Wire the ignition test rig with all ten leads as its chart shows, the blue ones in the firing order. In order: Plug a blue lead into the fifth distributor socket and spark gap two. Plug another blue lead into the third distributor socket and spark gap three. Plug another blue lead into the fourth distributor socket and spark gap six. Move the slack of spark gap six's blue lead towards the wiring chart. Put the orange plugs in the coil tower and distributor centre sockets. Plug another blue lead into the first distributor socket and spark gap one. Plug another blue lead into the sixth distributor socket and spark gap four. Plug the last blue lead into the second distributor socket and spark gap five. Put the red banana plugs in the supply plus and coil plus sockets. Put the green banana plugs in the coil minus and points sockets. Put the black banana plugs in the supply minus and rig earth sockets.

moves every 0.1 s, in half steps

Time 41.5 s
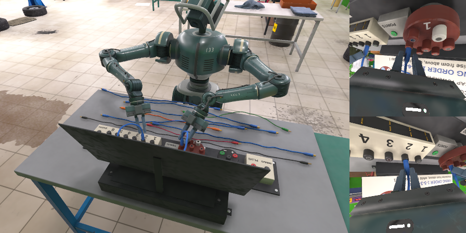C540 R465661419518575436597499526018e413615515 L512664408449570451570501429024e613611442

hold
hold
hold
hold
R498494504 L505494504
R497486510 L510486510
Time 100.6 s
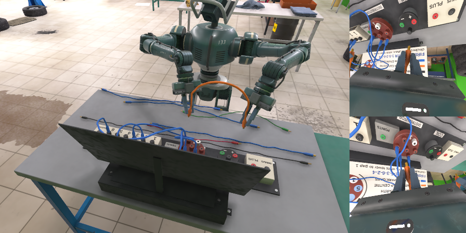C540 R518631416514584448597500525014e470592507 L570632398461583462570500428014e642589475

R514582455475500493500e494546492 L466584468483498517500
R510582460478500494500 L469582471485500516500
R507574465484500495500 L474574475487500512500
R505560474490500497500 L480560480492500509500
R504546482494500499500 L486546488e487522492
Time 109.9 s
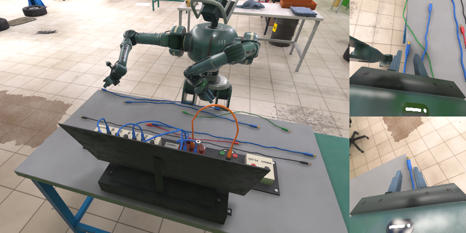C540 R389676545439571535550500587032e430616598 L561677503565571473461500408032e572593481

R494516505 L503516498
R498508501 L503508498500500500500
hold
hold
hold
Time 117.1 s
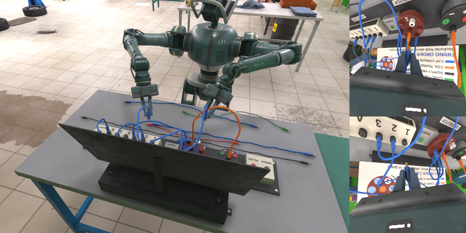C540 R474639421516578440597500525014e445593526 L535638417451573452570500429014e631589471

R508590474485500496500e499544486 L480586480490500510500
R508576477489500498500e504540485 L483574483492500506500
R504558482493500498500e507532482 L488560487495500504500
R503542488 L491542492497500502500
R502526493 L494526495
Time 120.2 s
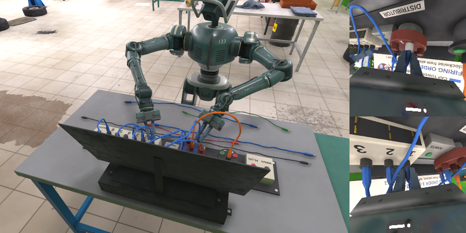C540 R476666415518569429597500525014e446608522 L530666413445563445570499429014e626607466

R500526500e508494491 L501526502
R499502498 L500504500
R499496498 L498498501
hold
R500496500
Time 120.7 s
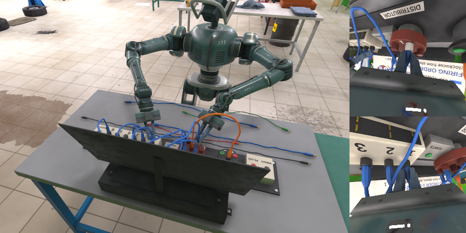C540 R476666414518572433597500525014e447607521 L530666413447567448570500429014e626605467

L501496502
Le497492500
R500496500
R500496500500500500510 L500496503501500502510
hold
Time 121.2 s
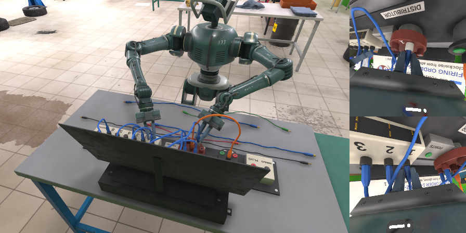C540 R476665414518572433597500525022e447606521 L530665413447567448570500429020e626604467

L501498502500500500500
hold
hold
hold
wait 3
L499502498
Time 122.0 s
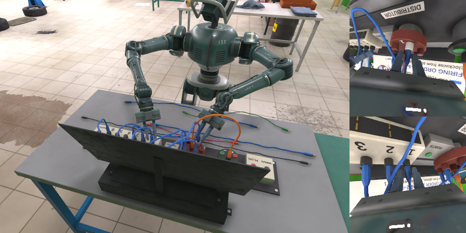C540 R476666414518572433597500525024e447606521 L530665413447567448570500429024e626604467

hold
hold
hold
R499494506 L504494505
R497486512 L510486510
R491472524 L519472519
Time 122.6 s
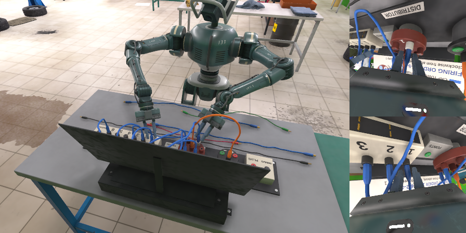C540 R476665415518572433597500525024e446605522 L531665413447567448570500429024e627604467

R490460537 L527460527
R487450549 L538448534e545462517
R484446559501498502508 L546446538503502498508e551458522
R486452562504494502500 L552454534505506494500e553464525
R489466560508490501500 L559468526509508488500
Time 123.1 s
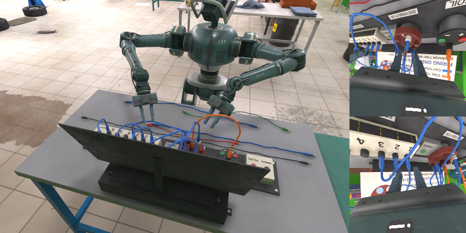C540 R472651430518573434596500527032e437598535 L542651422447569450569500427032e640595472

R493484558511486502500 L563488515514512485500
R494498556512484503500 L566502506517516480500
R493506555514482505500 L569510499518518477500
R495510554514480505500 L570512498518520477500
R495510554514480505500e488502528 L570514498518520474500
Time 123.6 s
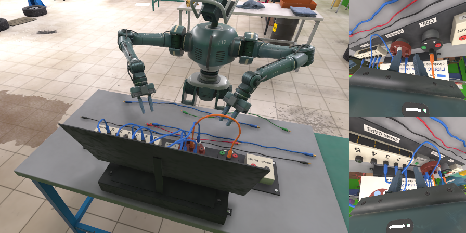C540 R470650444524580445592500540032e432599546 L559650424454583467559500419032e650593477

R495510554512480506500e490498527 L570512498517520473500
R493510555512480506500e492498523 L570510498515520474500
R493510555513480508500 L572512497513520473500
R493510555513480508500 L574512496512520472500e498494501
R493508552513480508500 L574512496512520472500e494492499
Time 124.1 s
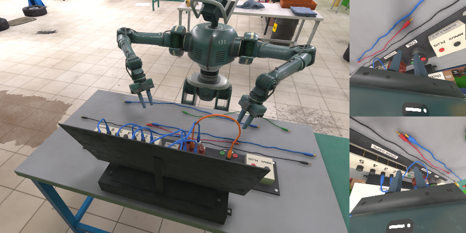C540 R469653460528588461581500558032e430599553 L581654424475596489540500409032e652593478

R493510552512480509500 L572510497512518472500e494494499
R494510549513480511500 L572510494510518470500e493496498
R498512538515482514500 L570512494509518471500e493496498
R503514525516482515500 L565514494507516475500
R510516510519484519500 L562516494505516476500
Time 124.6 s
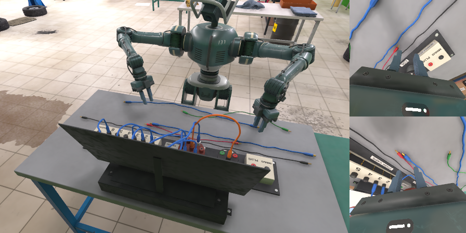C540 R468656472523595478569500572032e430598554 L600657422499600500524500403032e650592477

R514516499521486522500 L560518493504516475500
R517518493521484525500 L557518493504514475500
R517518490519484526500 L555518494503514478500
R517518490519486526500 L556518496503514478500e500500500
R517518490519486526500 L558518495502514476500e500500500
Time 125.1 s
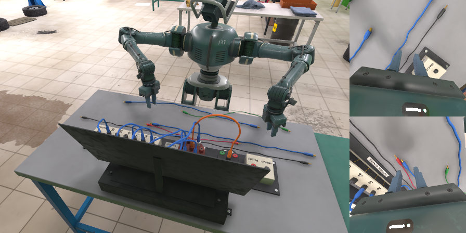C540 R473661470502600498558500581032e438593537 L616662421522598503510500400032e650593477

R517518490517486527500 L556516491501514477500e506510501
R517516490516484528500 L556518491501514477500e508516501
R518514487516484528500 L556516491499514478500
R517514485516486528500 L555516494498514477500
R517516485514486529500e563494444 L555516494498514477500
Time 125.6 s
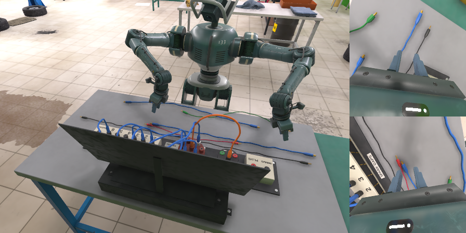C540 R477665467478597512547500588032e452591520 L630666419540592499497500400032e652596477

R518514487512484531500 L556516491499516478500e515520504
R518512487512484531500 L556516491498514477500e515524504
R517514485512486531500 L556516491498514477500e514520505
R515514484511486529500 L553514491496514478500e518522507
R517514485508486528500 L553516491495514479500e519520509
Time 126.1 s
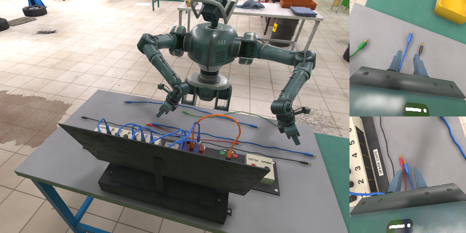C540 R482670463447582519533500594032e470593506 L647671416560579489482500402032e656601479

R515518487506486525500 L548522492496512481500e516522508
R507524490507488522500 L541526492497510485500e511524505
R501528494505494514500 L530528493497508490500e507520502
R498528497503496508500 L521528495498504494500e503516500
R496522498 L512524496
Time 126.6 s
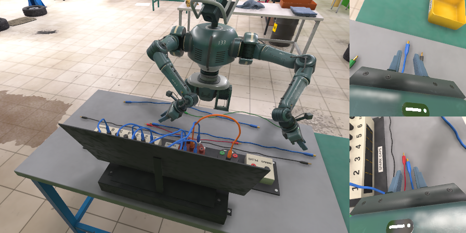C540 R484676461432571518525500597032e481599501 L657678414568571482473500404032e659607480

R497518502 L506518498499500498500
R498510501
R498504501 L500502500
hold
hold
hold
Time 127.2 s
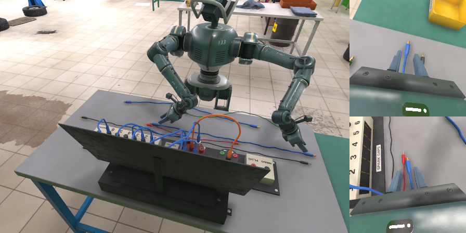C540 R484679461432571518525500597032e481600501 L658680414568570481473500404032e659608480

R489506505 L510506497
R478512511 L524514495
R467520516 L536524491e513524508
R465526516e465516510 L539532489
R471526511e473522507 L532536494
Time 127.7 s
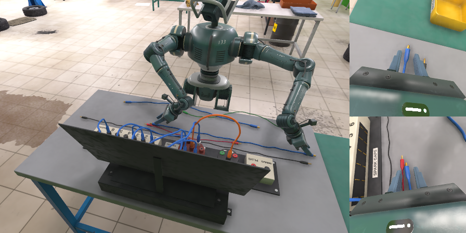C540 R477683464432571518525500597032e475602502 L665685412568571481474500404032e660612481

R483522507e484520505 L515532497
R494514505e491516502 L504522499
R499504506 L500512500
R502502509
R503502508
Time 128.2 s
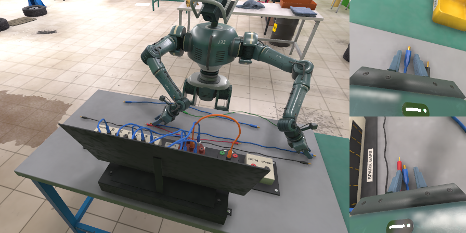C540 R475686466432571518525500597032e472605503 L667689412569570481474500404032e659614480

R504506505
R501512502
R500514500
R502510499
R502510499500500500500
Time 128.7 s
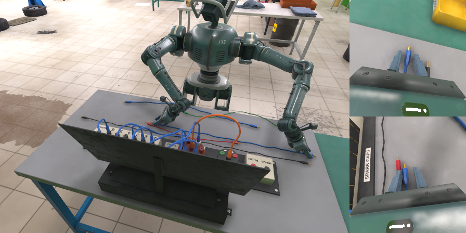C540 R475688467431570517525500597031e473606503 L667689412569570481473500404032e659614480

R500510500502500499468 L499508498501500502468
hold
hold
hold
hold
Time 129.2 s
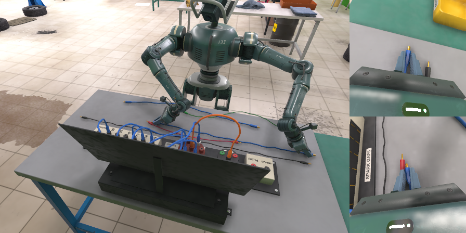C540 R475688467431570517525501597014e473606503 L667689412569570482474501404014e659614480

hold
hold
hold
hold
hold
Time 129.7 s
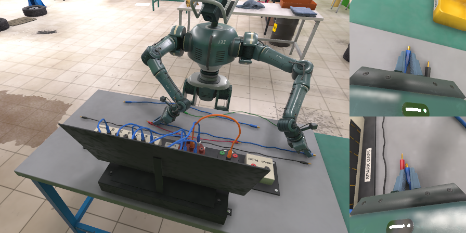C540 R475688467431570517525501597014e473606503 L667689412569570482474501403014e659614480

hold
hold
hold
hold
hold
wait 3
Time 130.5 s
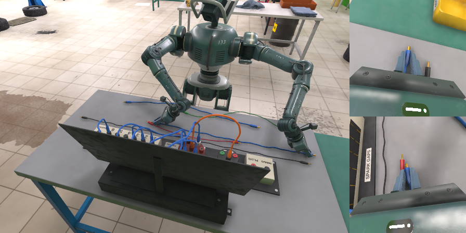C540 R475688467431570517525501597014e473606503 L667689412569570482474501404014e659614480

R504502502 L499500498
R504490502502502496500 L496488498
R503468500501504494500 L493466500501498504500
R502446499498506494500 L489444505502494509500
R502426499497508490500e479450518 L486424505503492510500
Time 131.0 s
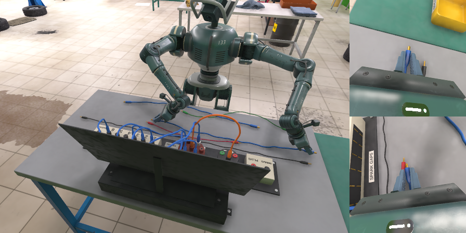C540 R476683467433572519527500596014e470602504 L666685412567572482475500403014e661611482

R500412497495512486500e473442525 L484412505503488515500
R499404498494514482500e470442530 L482404506503486518500
R497402500494516482500e470446534 L480402507504486519500
R497402500493516483500 L481400504504484519500
R496402498493516483500 L481400504503484518500
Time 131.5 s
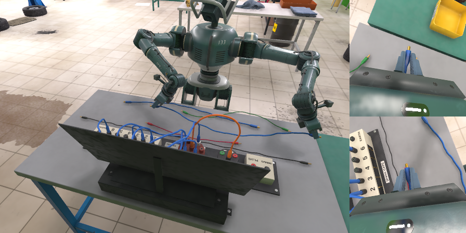C540 R476655466449583522539500592014e463587513 L661657414555583493488500401014e663602484

R498402497493516483500 L479400505501484519500
R498402497493516483500e488460528 L479402505501484519500e487460499
R495402496493516483500e497450530 L479402505503486520500e480458497
R494404495490516483500e502448530 L476404508500486520500e480462497
R488414491487516482500e498464528 L467414516498486521500e487466499
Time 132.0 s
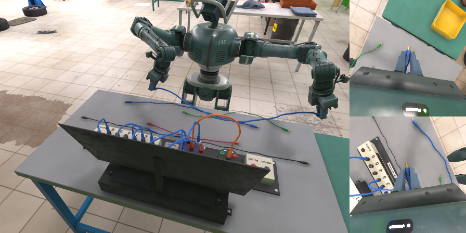C540 R475628465467592521553500585014e460575521 L655629415539592501502500400014e660592484

R483424487487516482500e494478522 L456422525499488523500e492460509
R473438483487514479500 L443434537499492526500e501452522
R466450478485514479500 L433448547499494526500e510458527
R462456476483514480500 L426456554497494527500
R460460472483514480500 L421460558498494528500
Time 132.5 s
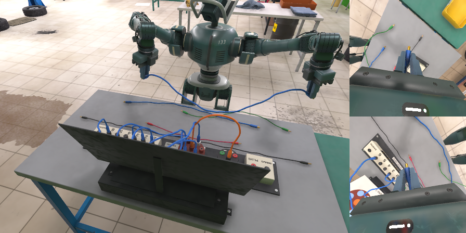C540 R468612461486598512563500578014e457572526 L640613424519598501510500400014e661582489

R458464474482514479500 L417462556498494528500
R459468475481514481500 L414464548497492527500
R463474477482516486500 L409470535496488525500
R470480480485518486500 L404480521497486522500e485486496
R473488480486518488500 L399490507499484518500e473484487
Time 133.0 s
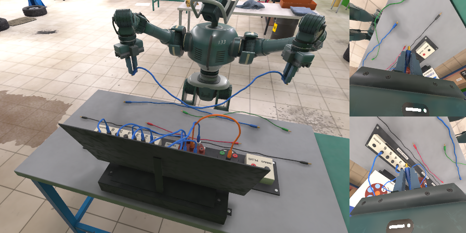C540 R456602454505600495575500566014e455573527 L614603437492600498520500402014e661580490

R475494483488518491500 L395492495497480517500e463482480
R478498487490516493500 L393496489496478515500e459482478
R479498485487518492500 L393498489495478514500e456484478
R479498485487518492500 L393498489493478515500e452484478
R478498487488518494500 L395496488493478515500e449484481
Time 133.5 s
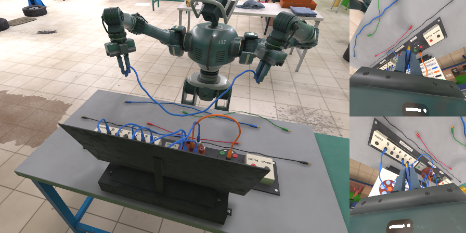C540 R450601450511598482585500553014e452575529 L584602435480598491539500408014e649575484

R477498485488518494500 L396496487493478515500e447484482
R477496485488518494500 L393496486492478513500e443484483
R477496485488518494500 L395496488492478513500e438484483
R477496485486518495500 L395496488492478513500e436484487
R477498485486516495500 L396498487491478512500e433486490
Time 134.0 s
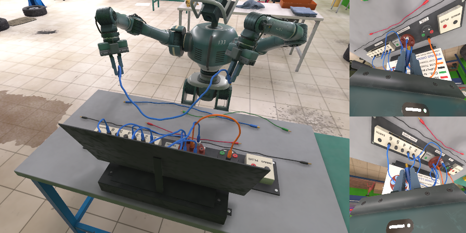C540 R443600446512594469593500537014e449576531 L555600432472594480558500419014e632570480

R478502484486516495500 L401500486491480512500e432490492
R483518483486514495500 L412514485489482513500e445498493
R489534481485512496500 L428532483489486513500e461506491
R495556476485508496500 L446554480489492513500
R502576472485504496500 L460574480488496511500
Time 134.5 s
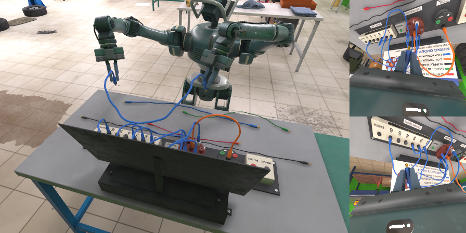C540 R439605441512589456597500526014e443582536 L534605428466589468569500428014e619571477

R506590471484500495500 L471588477488498511500
R509596471484500495500 L478592477488500511500e507534482
R509596471484500495500 L479594478489500513500e505534484
R509596471485500496500 L479592478488500514500e500536483
R509596471485500496500 L479594478488500511500
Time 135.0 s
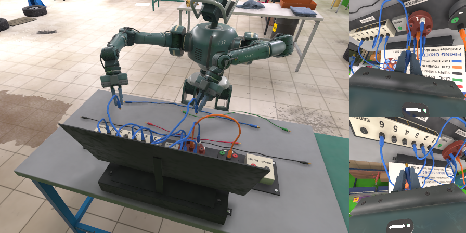C540 R441633432515580442597500525014e436595539 L526633422457579457570500429014e619581472

R509596471485500496500 L479592478488500511500
R508588474485500496500e496542491 L479586481490500510500
R508578477488500497500e500536490 L483578483493500508500
R507562482e505526486 L488562487494500505500
R503548488497500500500 L490546490
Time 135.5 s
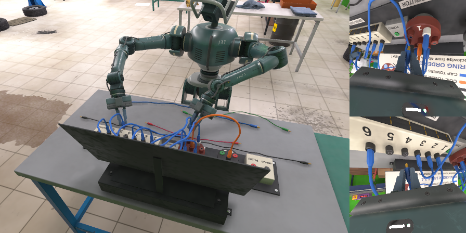C540 R443655426517573434597500525014e436606536 L521654417451573452570500429014e615592468

R501530492 L494528492
R501518494 L499518496
L499508498
hold
hold
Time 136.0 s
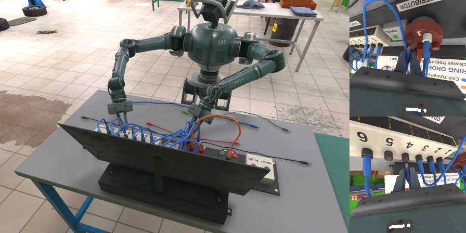C540 R443661424517573434597500525014e437608535 L520660415451572451570500429014e613595467

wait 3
L500498500
hold
L501498502
hold
hold
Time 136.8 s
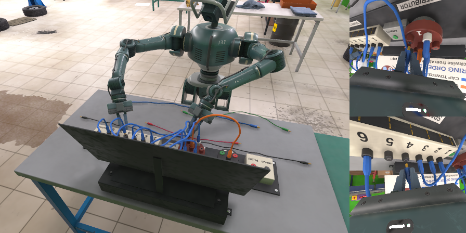C540 R443661424517573434597500525014e437608535 L520659416451572451570500429014e613595467

hold
R500504500 L500504500
R501508502 L500508500
R501512502 L501510502
R500512500 L501512502
R500514500 L500514500e497502500
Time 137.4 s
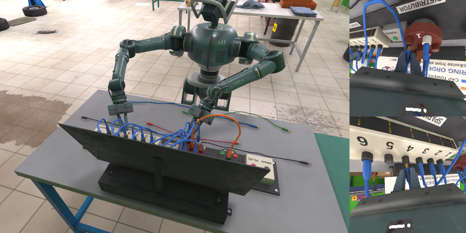C540 R443663424517573434597500525014e437609535 L520661416451572451570500429014e613596467

R500516500 L500516500e494502499
R500516500 L498514501
R500518500 L501516502
hold
L501514502
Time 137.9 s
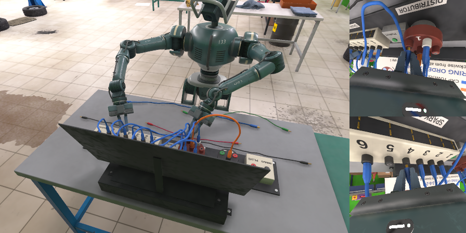C540 R443664424517572433597500525014e437610535 L520663416450571450570499429014e613597467

hold
hold
R500526500 L501522502
R501536502 L501534502
R501540502 L501540502
R500548503 L501546502
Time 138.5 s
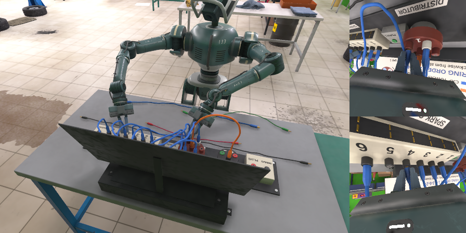C540 R443665424517570431597501524014e436612535 L520664416449569449570499429014e613599466

R500556503507498500500 L503552500
R500562503 L503556500
R501554504 L503552500508500494500
R499550506 L504548502
R500526503 L503524500
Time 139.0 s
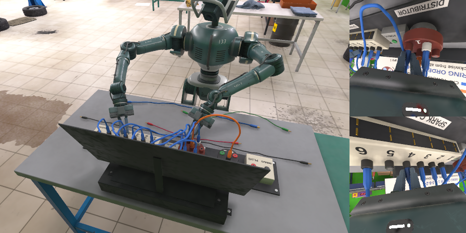C540 R443667424517569429597501525014e436613535 L520666416448568449570500429014e613600466

R500504500 L500502500e494478505
R500498500 L500496500
hold
hold
hold
hold
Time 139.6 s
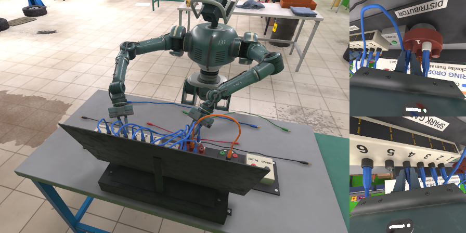C540 R443667424517572433597500525014e436612535 L520666416450572451570500429014e612598467

R500496500
R503496500
hold
hold
R503496500500500500510 L500496500500500500510
hold
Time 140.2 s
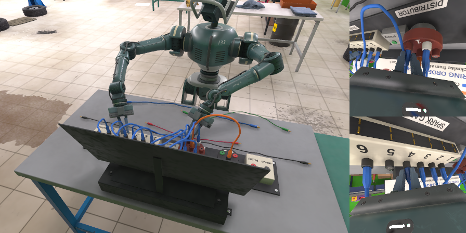C540 R443666424517572433597500525019e437612535 L519665415450572451570500429020e612597467

hold
hold
hold
R498502501 L501502502
hold
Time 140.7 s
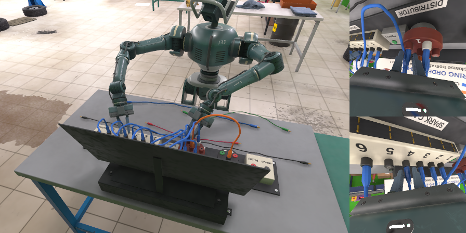C540 R443666424517573433597500525024e437611535 L520665416450572451570500429024e612597467

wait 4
R500502500
hold
R500502500
hold
hold
R498494507e498490504 L505494504
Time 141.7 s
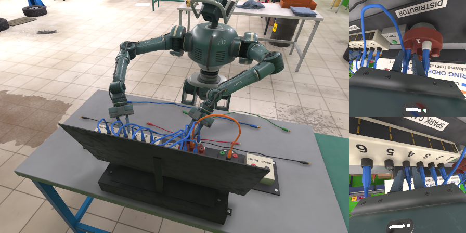C540 R443666424517573433597500525024e437612535 L520665416450572451570500429024e612597467

R495484514 L510486510
R493470525 L519470519
R490460537 L527458527
R487450549 L539450536
R487446559503498500508 L546446543502502499508
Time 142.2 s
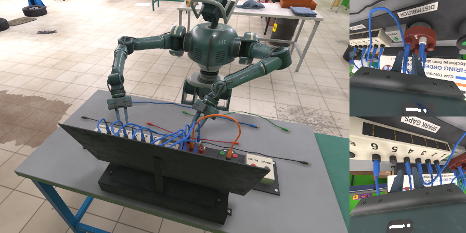C540 R441658433517573433597500525024e432607544 L526656422450572451570500429024e621591469

R491452562508492501500 L555452549505506494500e562456524
R494466559512488503500 L562468551509510488500e562462527
R497484557519484506500 L569488551514514485500e563476525
R502500553523480508500 L575504549516518481500
R504508549524478509500 L577510548518522477500
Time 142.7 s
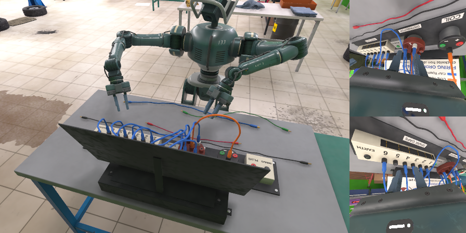C540 R440650449521582446593500537032e429603553 L544649435454581463562500422032e639583475

R502512550525476511500e502488496 L578514549519522476500
R502510550527476513500e504482492 L578512549517522475500
R502510550525476514500 L581514547515522474500
R502510550523476515500 L581514547515522474500
R499510550525476517500 L581514547513522473500
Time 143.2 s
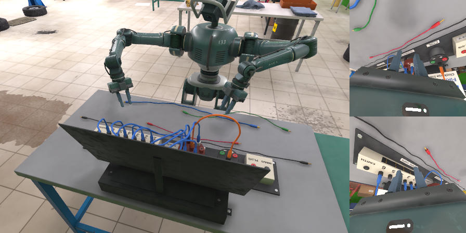C540 R441653463519594472582500557032e430600553 L566652449468594484545500411032e652585481

R501508549523476518500 L581512547512522472500e535498524
R501508549521478519500 L581512547512522472500e531494525
R499510550521478519500 L581512547512522472500
R498508548521476519500 L579512544509522471500
R497510547520476520500 L569512536509520471500
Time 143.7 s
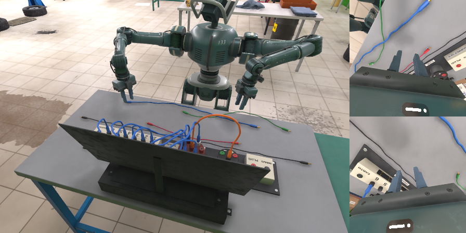C540 R441656477505600495568500574032e430598554 L587655461491600497525500403032e661585488

R497512547518476521500 L557516527508520470500
R497516547515478521500e499492508 L541520519506522471500e492508489
R497518547514478522500 L527520510503522470500e476506478
R497520547515476524500 L519522506503522470500e463496473
R497522547515476524500 L512524503502522472500e457490472
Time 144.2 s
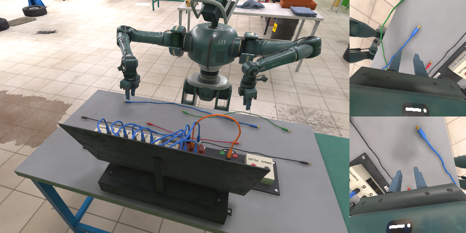C540 R440660490483598509549500587032e429597556 L598660466519598501505500400032e658586485

R498520544513478525500 L511524502500520473500
R498518544512476526500 L511522502499520471500
R496518542511476525500 L512522499497520472500
R496520542509478526500 L513522501497522472500
R496520542507478527500 L511520502496522471500
